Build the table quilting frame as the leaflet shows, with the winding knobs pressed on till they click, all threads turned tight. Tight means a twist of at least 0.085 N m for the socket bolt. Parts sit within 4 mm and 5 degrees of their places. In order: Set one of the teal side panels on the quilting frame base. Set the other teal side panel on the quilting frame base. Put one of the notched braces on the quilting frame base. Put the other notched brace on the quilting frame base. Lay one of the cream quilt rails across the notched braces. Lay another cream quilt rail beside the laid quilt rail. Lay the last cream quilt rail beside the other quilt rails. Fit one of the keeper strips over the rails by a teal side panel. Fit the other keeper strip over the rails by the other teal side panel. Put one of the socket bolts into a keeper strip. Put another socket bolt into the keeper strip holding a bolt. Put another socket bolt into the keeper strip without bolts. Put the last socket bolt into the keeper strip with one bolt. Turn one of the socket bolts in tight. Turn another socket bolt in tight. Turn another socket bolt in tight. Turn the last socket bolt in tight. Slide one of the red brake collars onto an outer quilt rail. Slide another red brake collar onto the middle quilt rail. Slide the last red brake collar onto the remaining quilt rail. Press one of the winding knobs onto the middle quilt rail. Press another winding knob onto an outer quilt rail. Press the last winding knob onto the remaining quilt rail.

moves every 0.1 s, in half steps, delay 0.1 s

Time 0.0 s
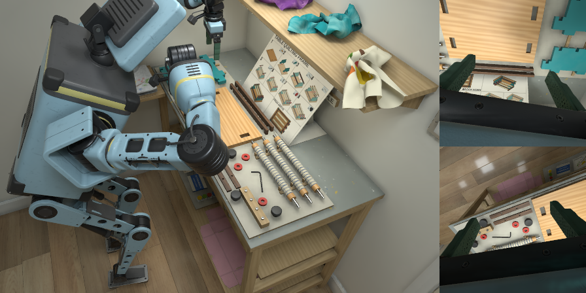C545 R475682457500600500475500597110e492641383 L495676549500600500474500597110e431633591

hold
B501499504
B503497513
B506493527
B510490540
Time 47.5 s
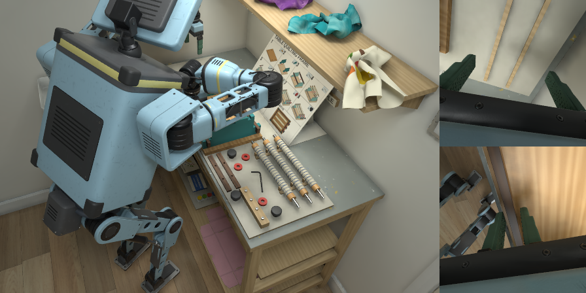C545 R476733519501600500592499540024e540667478 L471708611500600500446500584110e397657591

R502476500
R509456498
R531452491
R556458482
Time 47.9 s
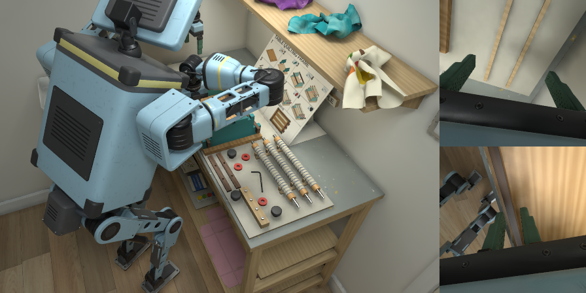C545 R479726518501600500592499540024e542662475 L471708611500600500446500584110e397657591

R577462477500498500500
R590464474
R593464473498498500500
R593464471498496500500e527482412
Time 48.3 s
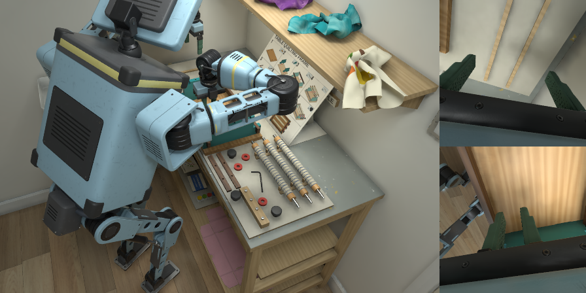C545 R498717512501600500591500541024e551659457 L472708611500600500446500584110e397657591

R595466471e521484412
R595472471e518494416
R597482471500498500500e511502420
R599492472e507508426
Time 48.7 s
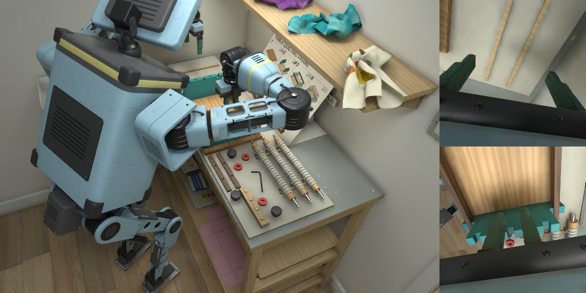C545 R519711506500600500590500543024e554658438 L471708611500600500446500584110e397657591

R601498470500498500500e503510433
R600502470e500510438
R600502470498498500500
R600502470
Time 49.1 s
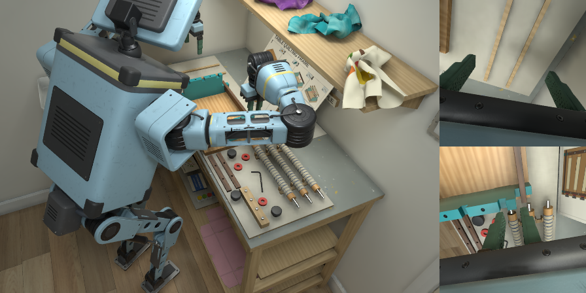C545 R541711499499600499590501544024e555660424 L471708611500600500446500584110e397657591

R599502472500498498500
R599502472500498498500
R600502470500498500500
R600502470500498500500e498498483
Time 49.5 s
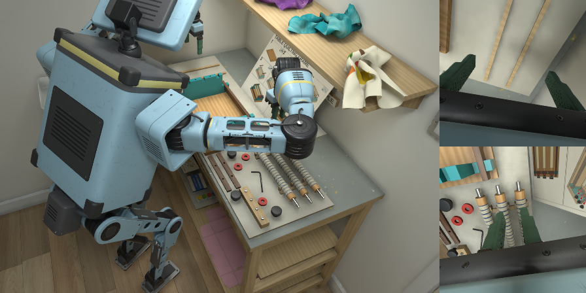C545 R563712493499600499589501546024e554662417 L471708611500600500446500584110e397657591

R601502470500498498500
R601500470500496498500
R600502470
R599502472
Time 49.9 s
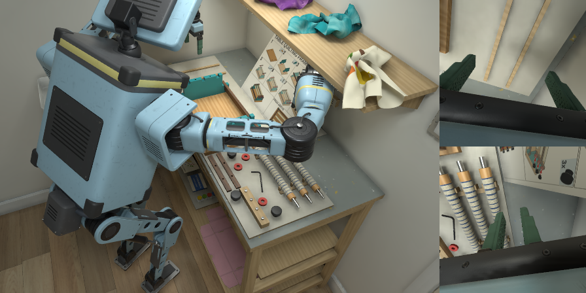C545 R585712486499600500588501548024e554662416 L471708611500600500446500584110e397657591

R597504473498498500500
R588504474
R571504480500498498500
R548504487
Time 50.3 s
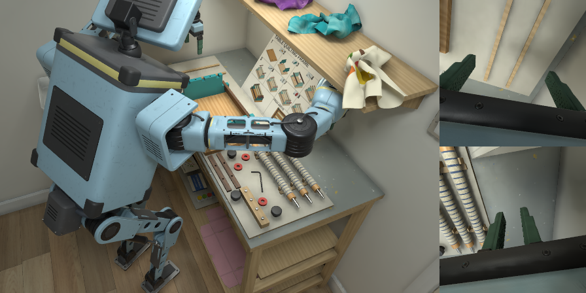C545 R604713480498600499587502549024e555663422 L472708611500600500446500584110e397657591

R524504495
hold
hold
hold
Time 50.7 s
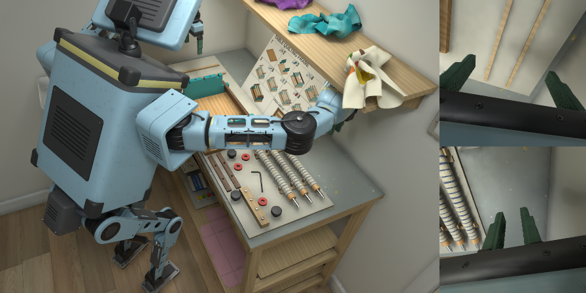C545 R607713479499600500587501549024e555663423 L471708611500600500446500584110e397657591

hold
B496505497
B491512493
B486520489
B481526486
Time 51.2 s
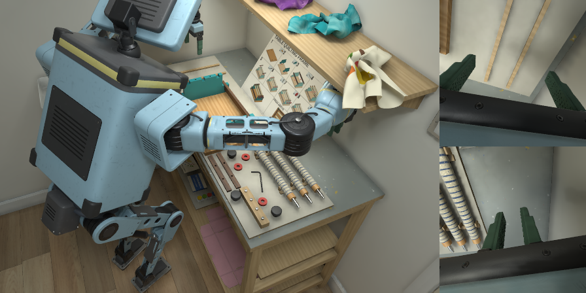C545 R603714477499600500588501548024e549663421 L470708611499600500447500585110e394657592

B478530484
B477531483
B477531483
B479529484
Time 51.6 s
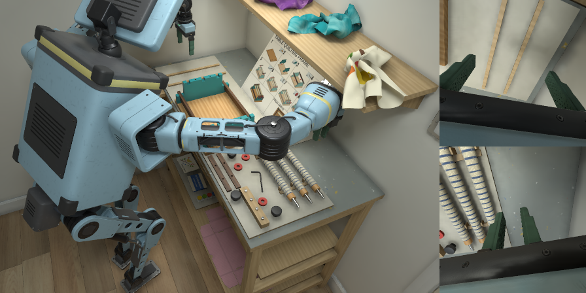C545 R587713469499600500590501543024e530663415 L461708609500600500451500587110e384657594

B482524486
B487518490
B493510494
hold
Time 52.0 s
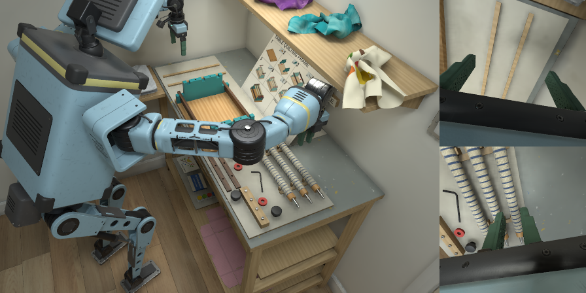C545 R575713463499600500592501540024e518663412 L454708608500600500454500589110e378657596

hold
hold
hold
hold
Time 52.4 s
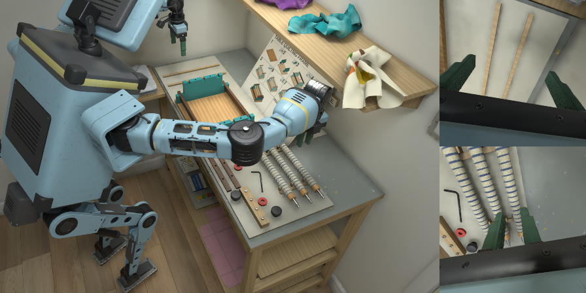C545 R576714463499600500592501540024e518663412 L455708608500600500455500589110e379657596

hold
hold
R502526500500500500513
R500554500
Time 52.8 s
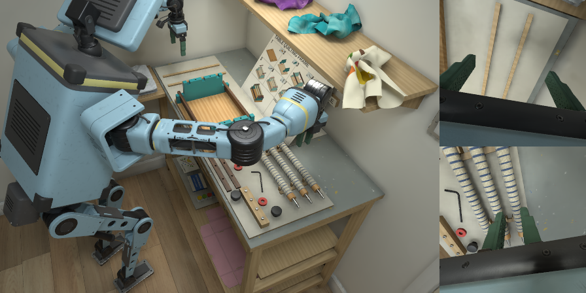C545 R576714463499600500592501540026e518664412 L455708608500600500455500589110e379657596

R502576500
R504586501
R502574500
R500552500
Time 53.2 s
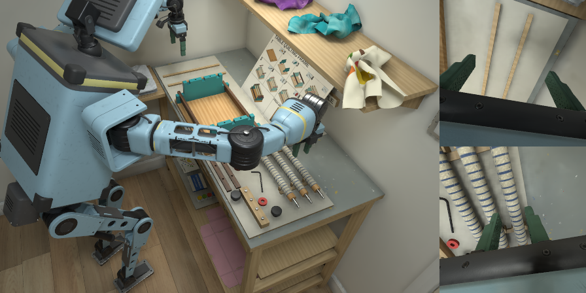C545 R576731463499600499592501540037e519670413 L455708608500600500455500589110e378657596

R500526500
hold
hold
R500514498500498500500
